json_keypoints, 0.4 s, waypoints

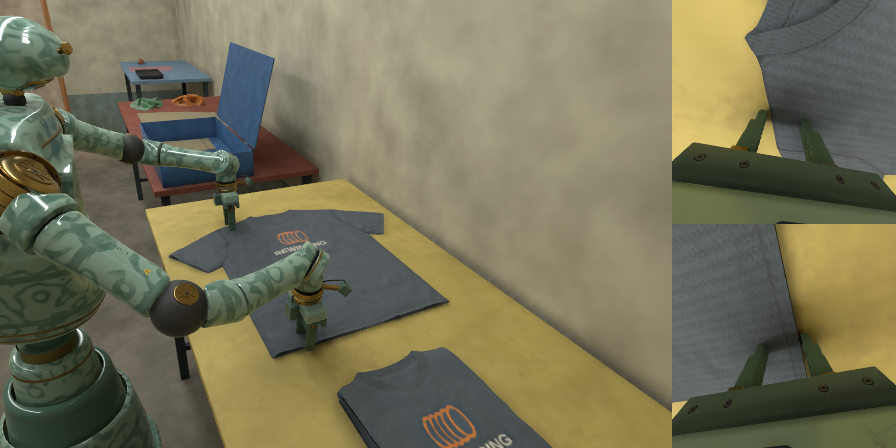R 541 -313 15, 0 7 -100, -1 -100 -7, 47. L 535 312 15, 0 -8 -100, 0 -100 8, 47. Base. Camera 207 -1067 726, 42 79 -45, 89 -45 4
{"right": {"points": [540.0, -321.9, 134.2, 540.7, -279.5, 17.0, 540.3, -346.5, 12.0]}, "left": {"points": [535.5, 322.3, 134.4, 535.1, 278.9, 17.6, 534.8, 345.9, 12.0]}, "base": [0.0, 0.0, 0.000]}

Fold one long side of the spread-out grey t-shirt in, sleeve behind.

{"right": {"points": [540.3, -319.1, 132.4, 540.4, -279.4, 15.5, 540.5, -337.5, 10.3]}, "left": {"points": [535.6, 319.3, 132.5, 535.6, 278.7, 16.0, 535.3, 335.0, 10.2]}, "base": [0.6, 0.8, 0.000]}
